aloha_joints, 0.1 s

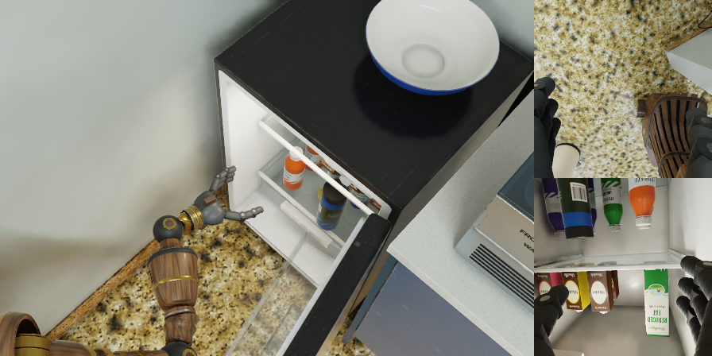R joints -4 44 91 -34 -66 -2, 516 -707 280, 41 -89 -22, 91 42 0, 113, tips 0 -66 145, 23 65 147, 0 65 147, -23 65 147. L joints -3 146 115 -37 66 -75, 434 371 587, 0 0 -100, 0 -100 0, 126, tips 0 76 145, 23 -74 147, 0 -74 147, -23 -74 147. Torso joints 342. Camera -207 -602 1751, 45 -11 -88, -19 -98 2
[-0.049, 2.549, 2.009, -0.650, 1.159, -1.312, 1.00, 0.000, 0.076, 0.145, 0.023, -0.074, 0.147, 0.000, -0.074, 0.147, -0.023, -0.074, 0.147, -0.076, 0.761, 1.589, -0.592, -1.148, -0.032, 0.90, 0.000, -0.066, 0.145, 0.023, 0.065, 0.147, 0.000, 0.065, 0.147, -0.023, 0.065, 0.147, 0.342]

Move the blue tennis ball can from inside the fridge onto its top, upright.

[-0.045, 2.556, 2.002, -0.640, 1.168, -1.320, 1.00, 0.000, 0.076, 0.145, 0.023, -0.074, 0.147, 0.000, -0.074, 0.147, -0.023, -0.074, 0.147, -0.081, 0.773, 1.603, -0.580, -1.159, -0.035, 0.90, 0.000, -0.066, 0.145, 0.023, 0.064, 0.147, 0.000, 0.064, 0.147, -0.023, 0.064, 0.147, 0.317]
